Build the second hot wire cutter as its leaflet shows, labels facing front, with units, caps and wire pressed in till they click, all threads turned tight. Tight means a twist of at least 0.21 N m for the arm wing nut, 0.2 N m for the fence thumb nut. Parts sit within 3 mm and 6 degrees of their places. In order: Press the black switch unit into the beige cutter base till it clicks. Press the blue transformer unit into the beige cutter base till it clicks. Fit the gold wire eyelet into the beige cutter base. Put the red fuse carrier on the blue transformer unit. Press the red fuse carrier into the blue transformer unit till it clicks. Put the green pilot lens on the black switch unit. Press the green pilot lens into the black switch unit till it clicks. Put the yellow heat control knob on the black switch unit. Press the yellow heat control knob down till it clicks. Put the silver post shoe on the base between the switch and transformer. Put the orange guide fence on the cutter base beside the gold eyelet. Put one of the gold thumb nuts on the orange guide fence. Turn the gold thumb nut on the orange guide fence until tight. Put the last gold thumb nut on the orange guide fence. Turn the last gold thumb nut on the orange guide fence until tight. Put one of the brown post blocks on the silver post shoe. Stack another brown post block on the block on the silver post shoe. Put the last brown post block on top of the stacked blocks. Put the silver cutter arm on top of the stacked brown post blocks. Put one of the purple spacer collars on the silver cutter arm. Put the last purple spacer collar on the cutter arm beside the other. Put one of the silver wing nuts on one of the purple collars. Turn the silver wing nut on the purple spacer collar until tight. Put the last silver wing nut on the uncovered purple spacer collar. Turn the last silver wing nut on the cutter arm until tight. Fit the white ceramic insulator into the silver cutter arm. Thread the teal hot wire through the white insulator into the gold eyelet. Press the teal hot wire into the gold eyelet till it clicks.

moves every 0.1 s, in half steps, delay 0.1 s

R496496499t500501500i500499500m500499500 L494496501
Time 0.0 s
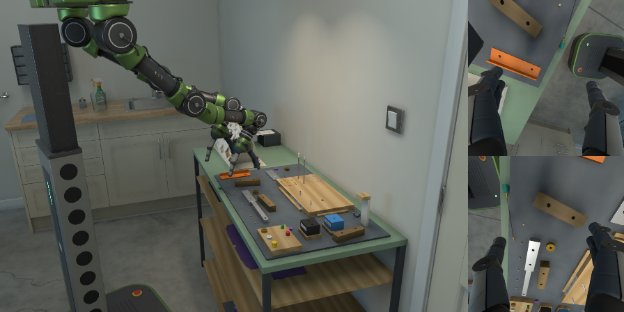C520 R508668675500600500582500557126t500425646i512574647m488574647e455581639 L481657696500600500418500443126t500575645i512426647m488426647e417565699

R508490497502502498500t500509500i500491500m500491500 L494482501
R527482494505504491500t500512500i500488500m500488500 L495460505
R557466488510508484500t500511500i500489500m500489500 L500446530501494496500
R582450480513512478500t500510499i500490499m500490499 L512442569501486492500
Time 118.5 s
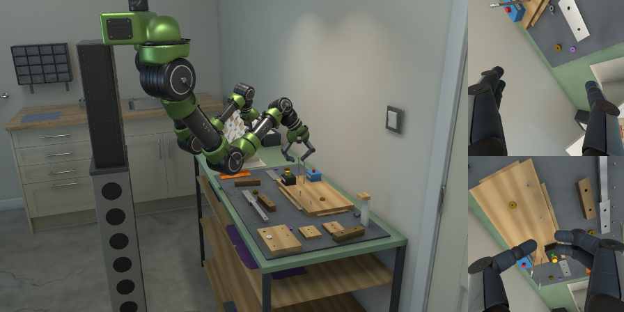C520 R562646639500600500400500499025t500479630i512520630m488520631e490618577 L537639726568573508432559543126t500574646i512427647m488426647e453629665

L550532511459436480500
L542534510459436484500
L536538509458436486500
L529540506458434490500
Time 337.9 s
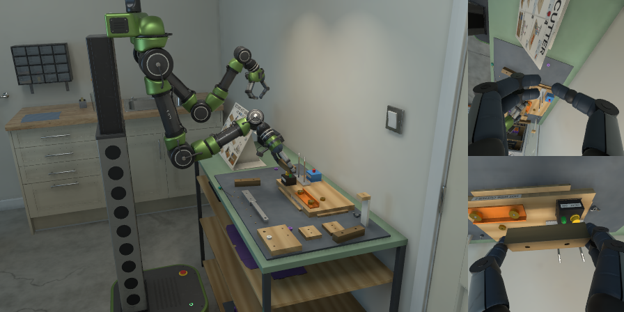C520 R555655659548587515469501595116t500433647i512566647m488566647e443635640 L529604755506599490586500551015t500516630i512485631m488484630e456615746

R571422585502504500500
R570432583
R566448577500504500500
R544486552
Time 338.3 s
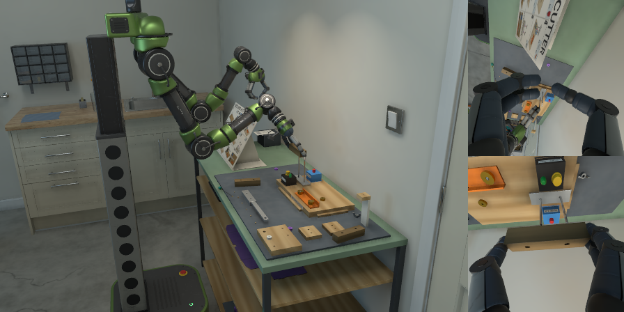C520 R569641676548587514472500596116t500433647i512566647m488566647e465626652 L529604755506599490586500551015t500516630i512485631m488484630e455615746

R520518527
R503528506
hold
Rt500522503i500475503m500475503
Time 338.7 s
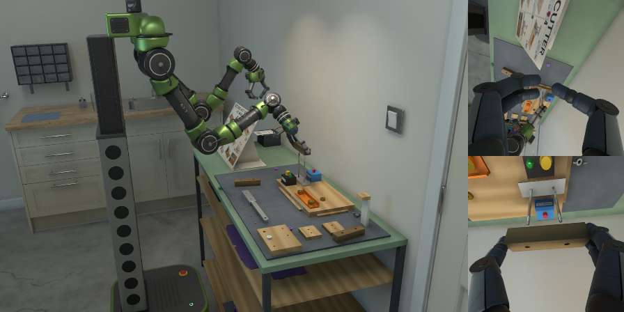C520 R572644679548587514472500596116t500433647i512566647m488566647e467625653 L529604756506599490586500551015t500516630i512485631m488484630e455615746

hold
hold
R498508498500500502500
R495514497498498502500
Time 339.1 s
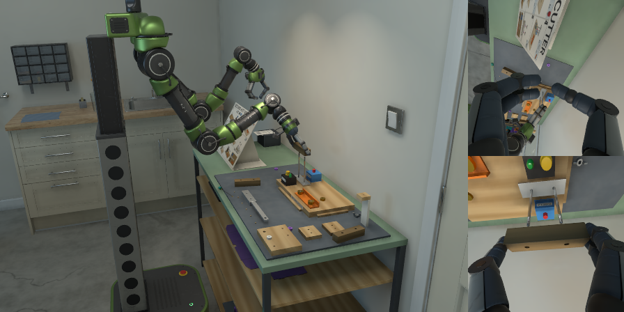C520 R572645679548587514472500596116t500433646i512566647m488566647e467625653 L529604755506599490586500551015t500516630i512485631m488484630e455615746

R495514497
hold
R498506498
R498510498
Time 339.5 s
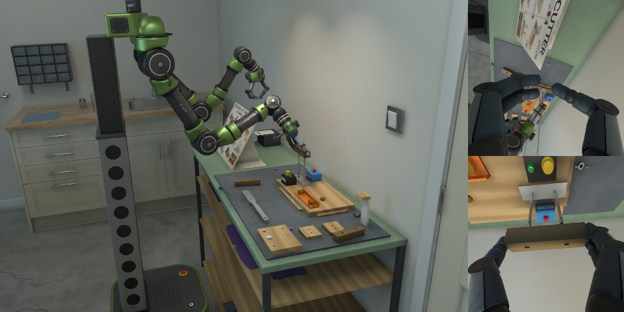C520 R572647679547587514471500596116t500433646i512566647m488566647e466625653 L529604755506599490586500551015t500516630i512485631m488484630e455615746

R498514498
R498514500
hold
R496504501
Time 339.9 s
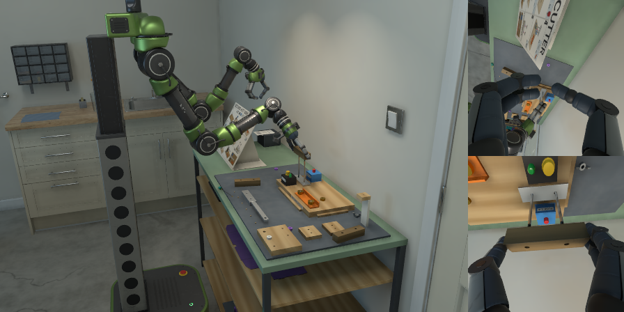C520 R572649679547587514471500596116t500433646i512566647m488566647e466626653 L529604755506599490586500551015t500516630i512485631m488484630e455615746

hold
hold
R498504498
R498512498
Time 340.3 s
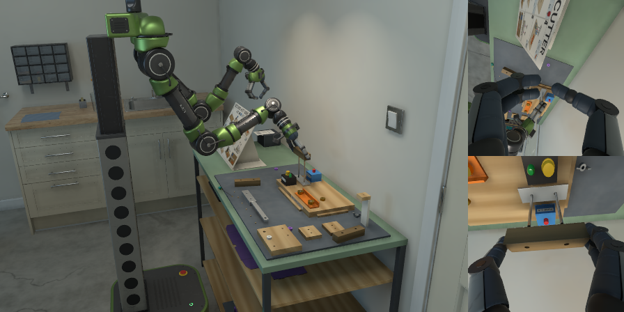C520 R572650679547587514471500596116t500433646i512566647m488565647e466626653 L529604755506599490586500551015t500516630i512485631m488484630e455615746

R496516499
R496518499
R496518499
R496518499
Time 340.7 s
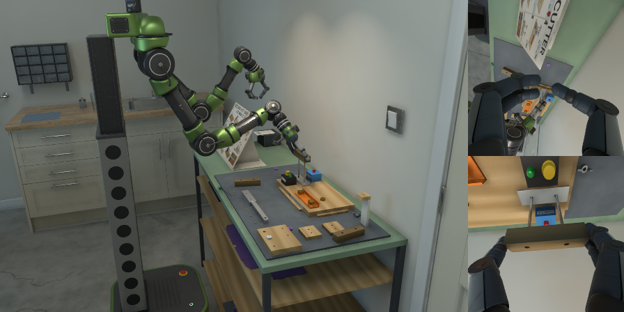C520 R572653679547587514471500596116t500433646i512566647m488565647e465626652 L529604755506599490586500551015t500516630i512485631m488484630e455615746

R496512499
hold
hold
hold
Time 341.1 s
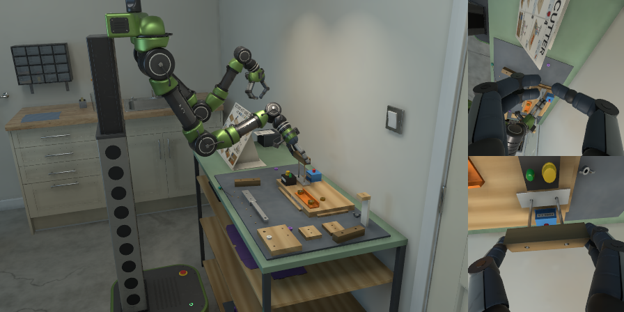C520 R572655679547587514471500596116t500433646i512566647m488565647e464627652 L529604756506599490586500551015t500516630i512485631m488484630e455615746

hold
R496510499
R496526499
R496548499
R496564499
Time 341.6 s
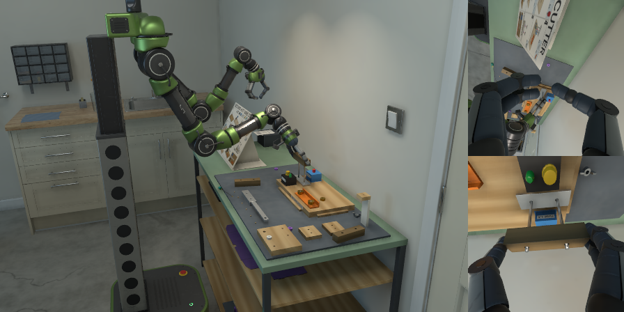C520 R572658679547587514471500596116t500433646i512566647m488565647e464627652 L529604755506599490586500551015t500516630i512485631m488484630e455615746

R496574499
R496576499
R496572499
R496562499
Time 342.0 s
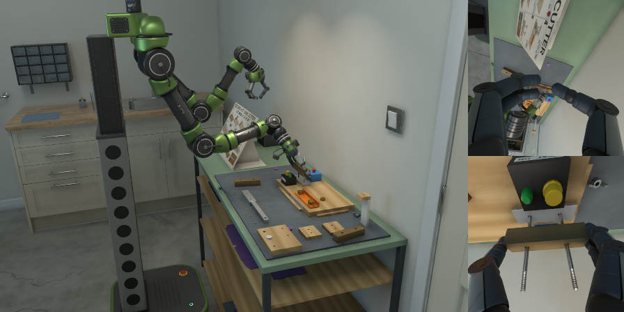C520 R572670679547587514471500596116t500433646i512566647m488565647e462627651 L529604755506599490586500551015t500516630i512485631m488484630e455615746

R496544499
R496528499
R496514499
hold
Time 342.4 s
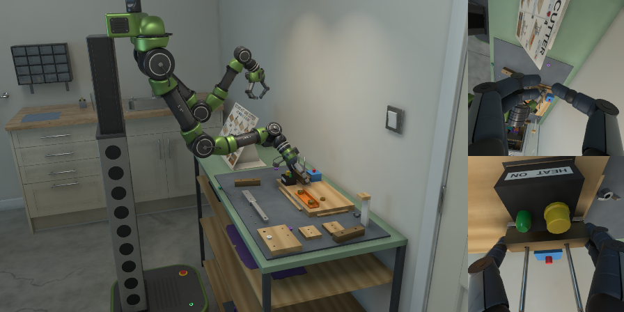C520 R572678678547587514471500596116t500433646i512566647m488565647e462628651 L529604755506599490586500551015t500516630i512485631m488484630e455615746

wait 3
R496500501t500516504i500482503m500481503
Rt500505501i500494501m500494501
Rt500499500i500501500m500501500
Rt500498500i500502500m500502500
Rt500498500i500503500m500504500
Rt500498501i500503501
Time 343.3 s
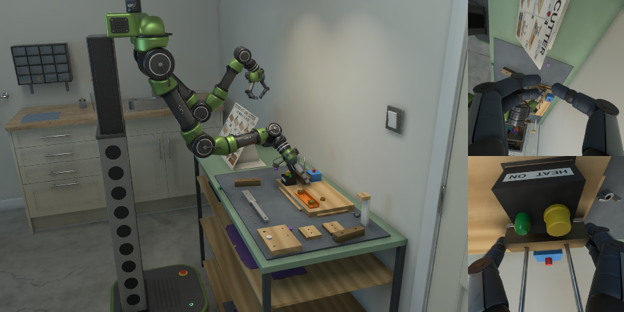C520 R572678679547587514471500596120t500430645i512568647m488567647e462628651 L529604755506599490586500551015t500516630i512485631m488484630e455615746

hold
Ri500501500
R500496500
R500486500
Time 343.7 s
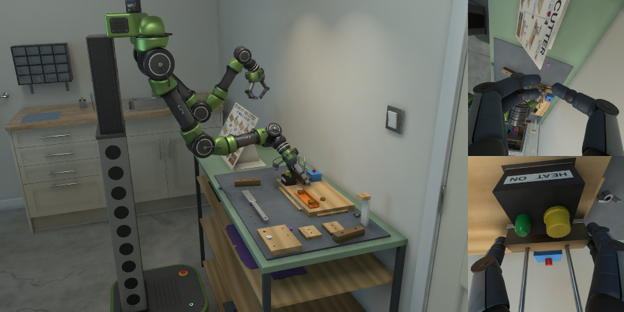C520 R572678679547587514471500596126t500427646i512570647m488570647e462628651 L529604755506599490586500551015t500516630i512485631m488484630e455615746

R498472500
R498454498i500501500m500501500
R498440498
R498432498t500499499i500501500m500501500
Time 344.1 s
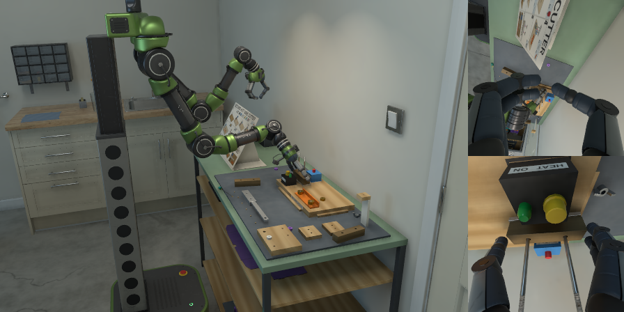C520 R572673679547587514471500596126t500428646i512571647m488571646e462628651 L529604755506599490586500551015t500516630i512485631m488484630e455615746

R498428500m500501500
R498428500
R500426500
R500422500
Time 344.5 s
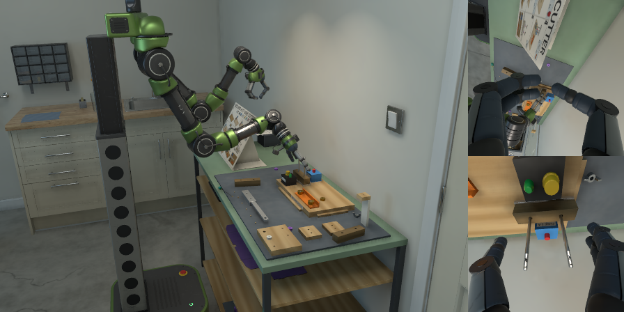C520 R572661679547587514471500596126t500427645i512571647m488572646e463627651 L529604755506599490586500551015t500516630i512485631m488484630e455615746

R498420500t500505500i500496500m500495500
R498424500t500513500i500489500m500487500
R498434500i500489500
R498456498t500512500i500489500m500488500
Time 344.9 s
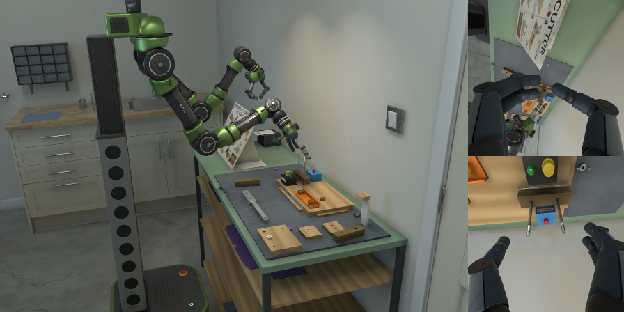C520 R572648679547587514471500596112t500435646i512564647m488564647e466626653 L529604755506599490586500551015t500516630i512485631m488484630e455615746

R498478498t500512500i500490500m500488500
Rt500512500i500489499m500488500
Rt500512500i500489500m500488500
Rt500512500i500489500m500488500
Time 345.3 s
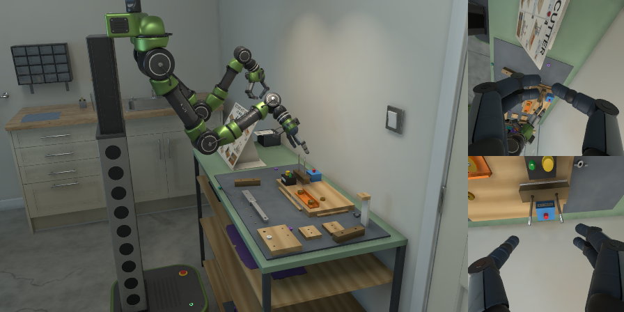C520 R572644679547587514471500596085t500449646i512552647m488550647e467625653 L529604755506599490586500551015t500516630i512485631m488484630e455615746

Rt500512500i500488500m500488500
Rt500512500i500488500m500488500 B500497500
Rt500512500i500488500m500488500 B500488500
Rt500505500i500488500m500495500 B500473501
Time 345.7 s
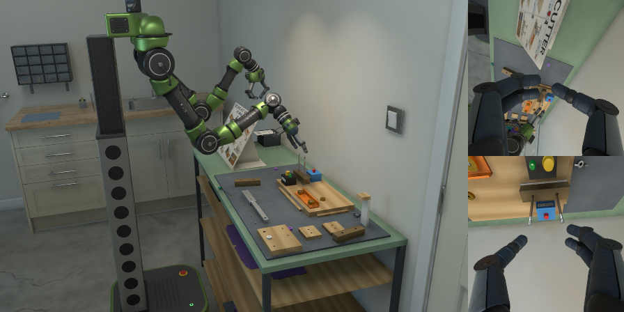C520 R572644678547587514471501596058t500463646i512539647m488537647e467625653 L529604755506599489586500551015t500516630i512485631m488484630e456615746

Rt500505500i500495500m500495500 B500459501
Rt500503500i500495500m500496500 B500449501
Rt500506499i500497499m500495499 B500444500
Rt500502500i500497500m500498500 B500444500
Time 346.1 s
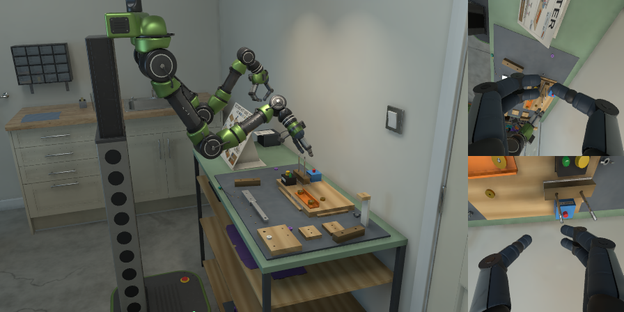C520 R577644661547587514471500596044t500469646i512531647m488530647e471625638 L534604738506599490586500552015t500516630i512485631m488484630e460615731

Rm500499500 B500448501
B500457501
B500469501
B501484500
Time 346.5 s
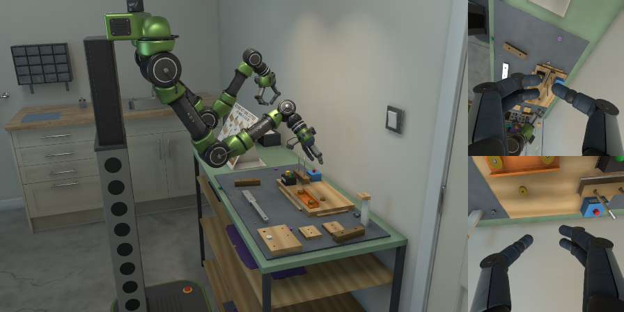C520 R583644640547587514471500596041t500471646i512528647m488529647e478625617 L540604717506599490586500552015t500516630i512485631m488484630e466615710

hold
hold
hold
hold
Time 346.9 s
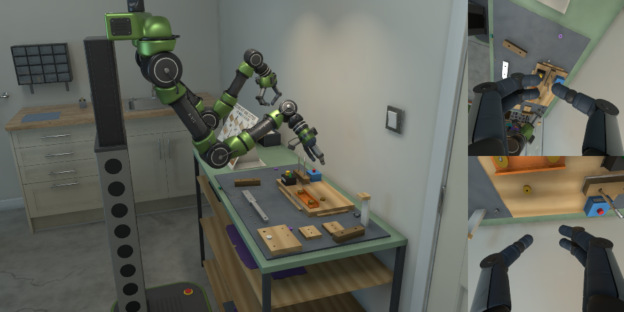C520 R584644640547587514471500596041t500470646i512528647m488529647e479625613 L540604717506599489586500552015t500516630i512485631m488484630e467615707

hold
hold
hold
hold
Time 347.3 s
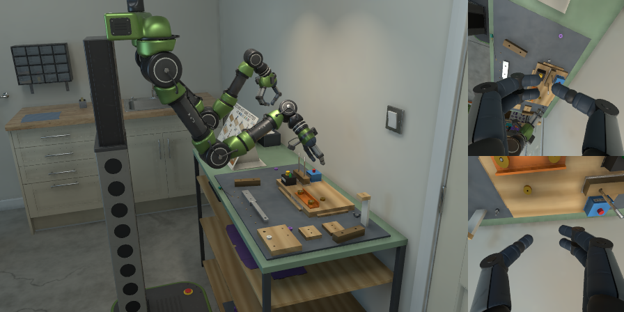C520 R584644639547587514471500596041t500470646i512528647m488529647e479625613 L540604715506599490586500552015t500516630i512485631m488484630e467615706

hold
R499506480499498504500
R503514453497498508500
R508528418494496513500
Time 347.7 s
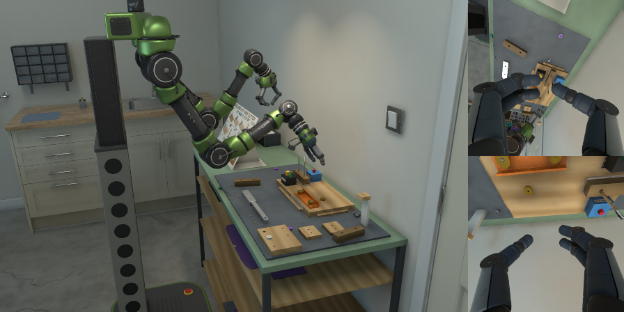C520 R584645637546588514470500596041t500470646i512528647m488529647e479625613 L540604716506599490586500552015t500516630i512485631m488484630e467615706

R513536395492494517500
R515542381493494521500
R515544377493494523500
R514544375491494521500
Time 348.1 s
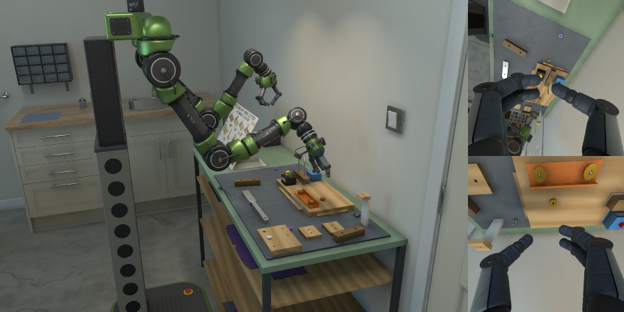C520 R586651619535593512467501595041t500470646i512528647m488529647e481625608 L540604716506599490586500552015t500516630i512485631m488484630e467615706

R514544375491492521500
R515544377491492521500
R515544377491494521500
R515544377491494521500
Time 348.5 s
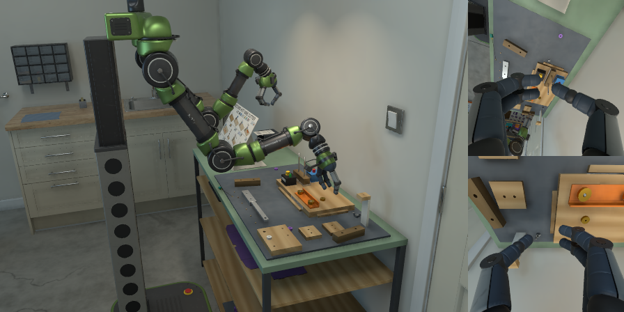C520 R589660598522597508463500593041t500470646i512528647m488529647e485624601 L540604716506599490586500552015t500516630i512485631m488484630e467615706

R514544375489494522500
R515544377489494522500
R513544381491494520500
R512536397492494517500
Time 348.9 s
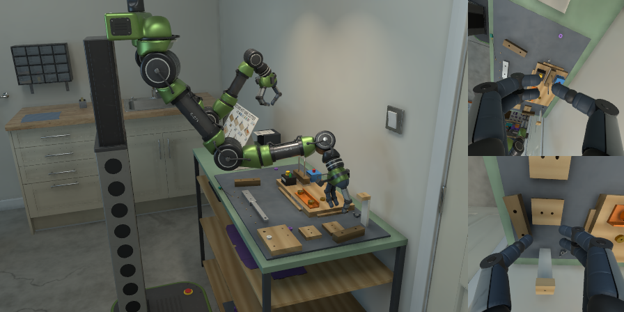C520 R592668576508600503459500591041t500470646i512528647m488529647e493619594 L540604716506599490586500552015t500516630i512485631m488484630e467615706

R507526422494496513500
R504512455
R499504480
hold
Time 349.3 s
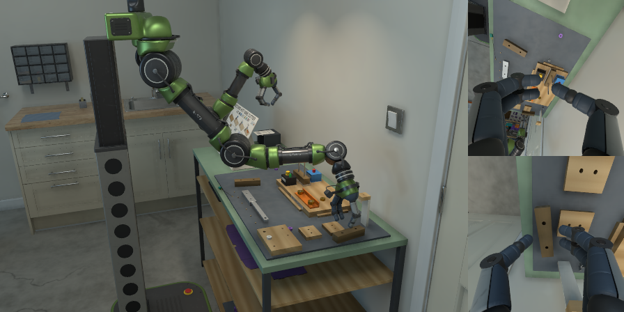C520 R593673563500600501457500590041t500470646i512528647m488529647e499614588 L540604715506599490586500552015t500516630i512485631m488484630e467615706

hold
hold
R498508502
R498518502
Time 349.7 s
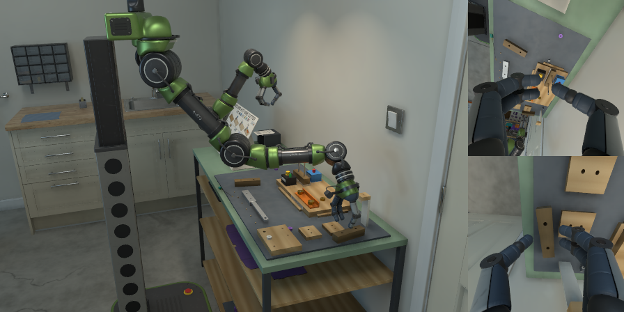C520 R593673563500600500457500590041t500470646i512528647m488529647e499614588 L540604716506599490586500552015t500516630i512485631m488484630e467615706

R496532503
R496540503
R496542503
R496536501
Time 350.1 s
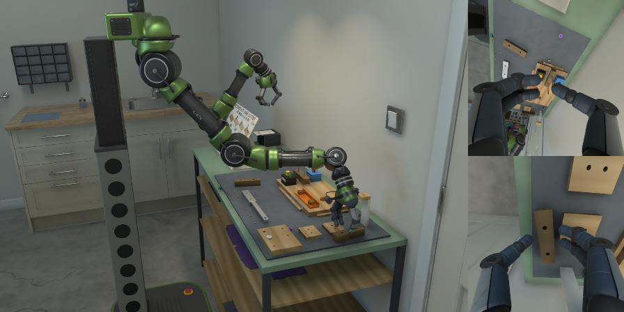C520 R593679563500600500457500590041t500470646i512528647m488529647e500614588 L540604716506599490586500552015t500516630i512485631m488484630e467615706

R498528500
R498520500500500500500
hold
hold
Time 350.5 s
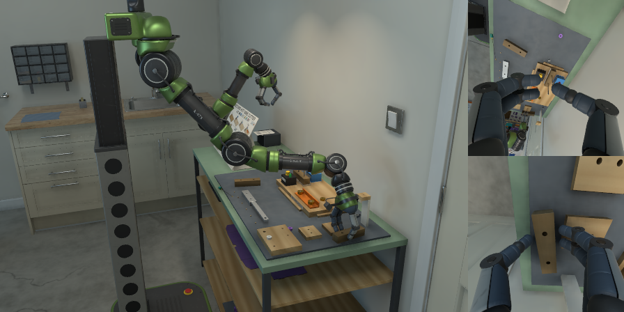C520 R594684563500600500457500590041t500470646i512528647m488529646e501613588 L540604716506599490586500552015t500516630i512485631m488484630e467615706

hold
hold
Rt500504500i500495500m500497501
Rt500505500m500496501
Rt500505500i500495500
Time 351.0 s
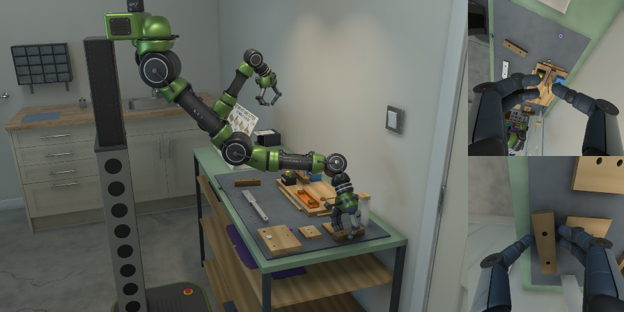C520 R593684563500600500457500590038t500472646i512526647m488528646e501612587 L540604716506599490586500552015t500516630i512485631m488484630e467615706

R496504501498500500500t500505500i500495500m500495500
Rt500505500i500495500m500494500
Rt500505500i500495500m500494500
Rt500499500i500499500m500495500
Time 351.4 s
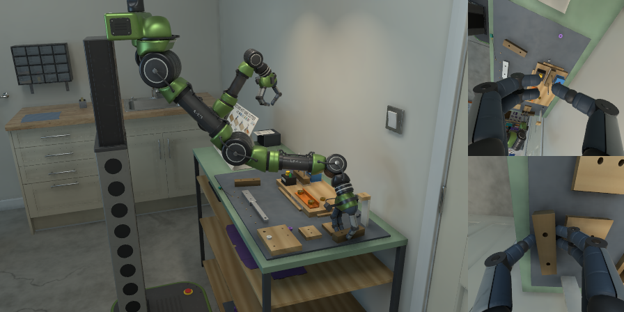C520 R593685563500600500457500590028t500477646i512522647m488523647e501612588 L540604716506599490586500552015t500516630i512485631m488484630e467615706

Rm500494500
Rt500510497i500492498m500494498
Rt500520493i500486495m500489496
Rt500527488i500481492m500484493
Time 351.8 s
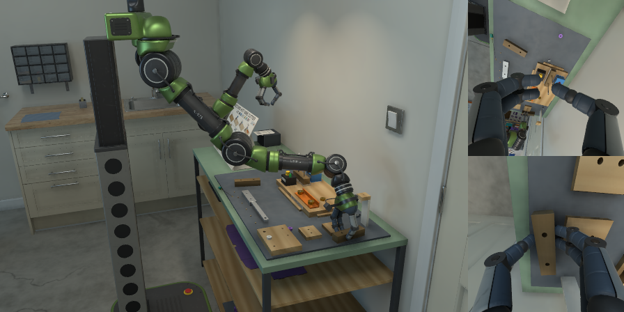C520 R593685563500600500457500590026t500477646i512521647m488520647e501613588 L540604716506599490586500552015t500516630i512485631m488484630e467615706

Rt500524489m500483493
Ri500480493m500482493
Rt500522491
Ri500479492
hold
R498494500
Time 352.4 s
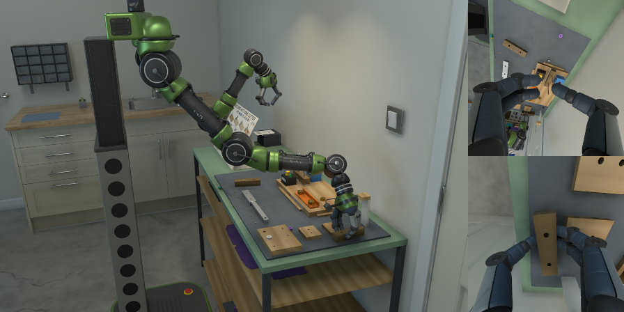C520 R593685563500600500457500590024t500480644i512521647m488521647e501612588 L540604716506599490586500552015t500516630i512485631m488484630e467615706

R498486500
R496472503
R495442509500498500500
R493418521500492500500
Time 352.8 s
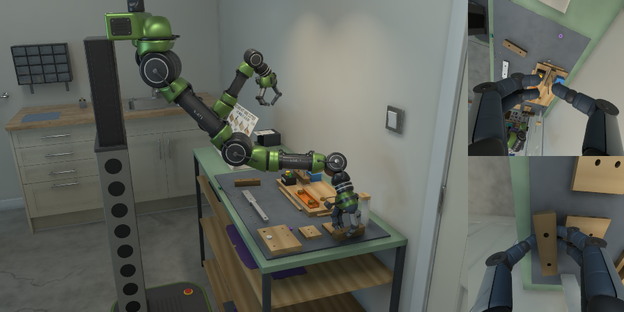C520 R593682563500600500457500590024t500480644i512521647m488521647e500613588 L540604716506599490586500552015t500516630i512485631m488484630e467615706

R490416556500480500500
R481434592500468500500
R477448619500458500500
R476454627500454500500
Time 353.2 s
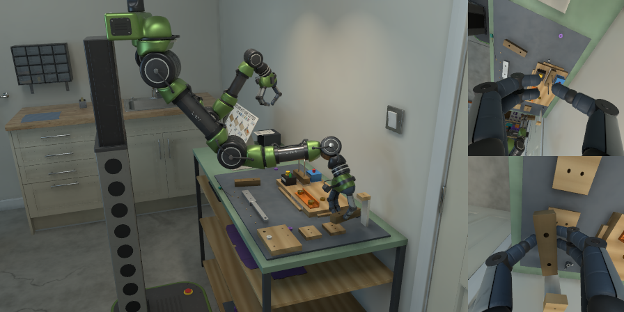C520 R592670573500600500446501584024t500480644i512521647m488521647e496617591 L540604715506599490586500552015t500516630i512485631m488484630e467615706

R476454629500454502500
R476454627500454502500
R476456629502454502500
R476456627502454500500
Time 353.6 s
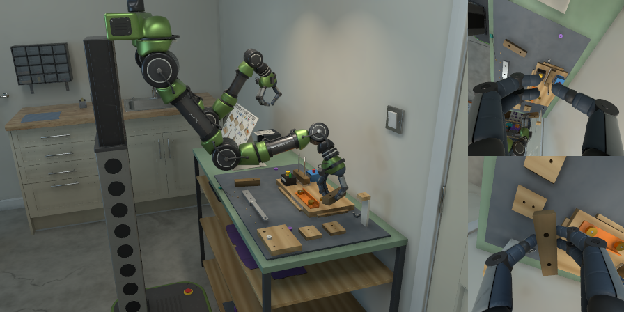C520 R588662595500600499425501566024t500480644i512521647m488521647e490621598 L540604716506599490586500552015t500516630i512485631m488484630e467615706

R474456627502454500500
R476454627500454500500
R476454629500454500500
R476456629500454500500
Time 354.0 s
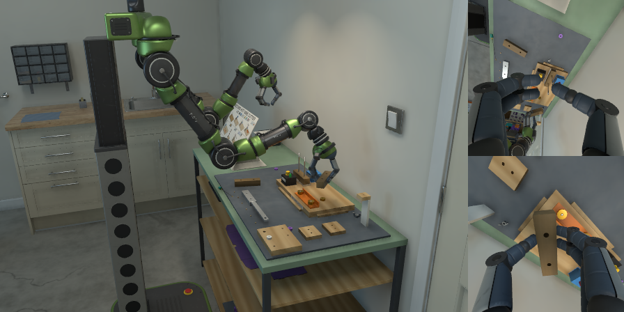C520 R584654618500600499409500542024t500480644i512521647m488521647e487622605 L540604716506599490586500552015t500516630i512485631m488484630e467615706

R476456627502454500500
R476456627502454502500
R476454627502454502500
R476454627500454500500
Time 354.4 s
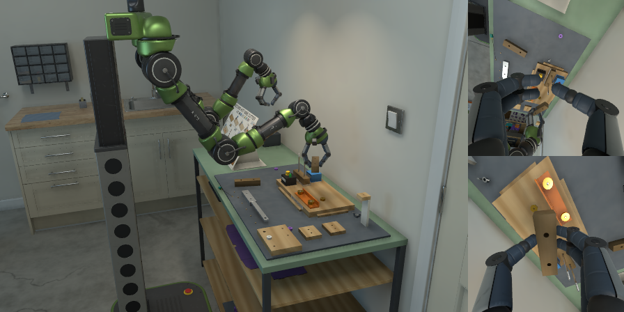C520 R580647640500600499401500516024t500480644i512521647m488521647e487621612 L540604716506599490586500552015t500516630i512485631m488484630e467615706

R476454627500454500500
R476458627502454500500
R477466622502456500500
R478482612502460500500
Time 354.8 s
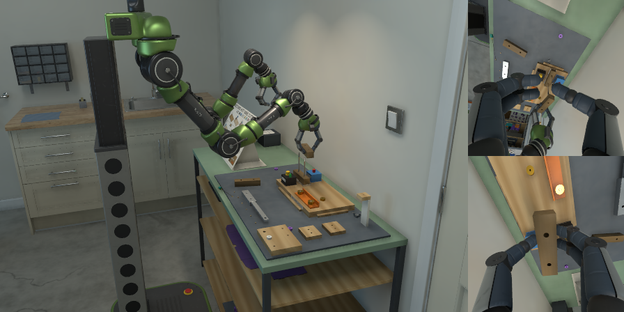C520 R576640662500600499401500488024t500480644i512521647m488521647e488618621 L540604716506599490586500552015t500516630i512485631m488484630e467615706

R485508577500472500500
R491530538
R495530509
Rt500521492m500481492
